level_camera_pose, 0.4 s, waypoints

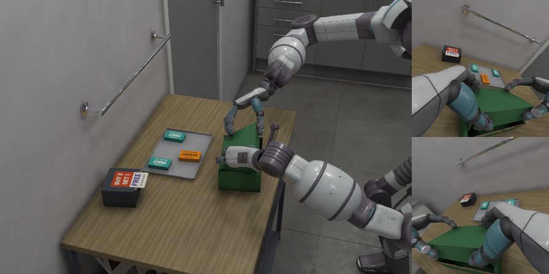R 123 995 1412, -5 65 -76, -98 10 15, 85, tips 22 7 155, 30 109 156, 7 117 155. L 102 997 1264, 15 64 75, 99 -10 -11, 88, tips 23 -3 156, 30 -108 156, 7 -116 154. Base. Camera 1128, -1 59 81, 100 2 0
R531749603495565424402510515085t500500500i500500500m500500500 L526749566515564575599490489088t500500500i500500500m500500500 B500500500

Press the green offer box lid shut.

R531753603488564424401499515066t500508499i500497500m499494500 L526754566508565576599500489069t499492500i500504499m499505500
